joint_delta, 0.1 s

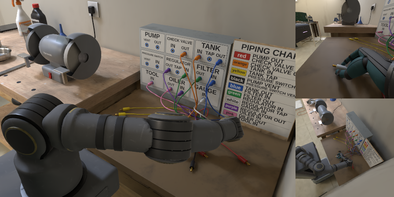R joints 68 87 59 70 -20 91 -68, 381 -113 10, -61 36 -70, 42 90 9, 9, tips 16 23 104, 13 52 105, 6 36 62. Torso joints 541. Base. Camera -118 -407 550, 69 51 -51, 59 -81 -1

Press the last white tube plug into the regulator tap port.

R501503500500500498498495t496503500i500497500m500500500
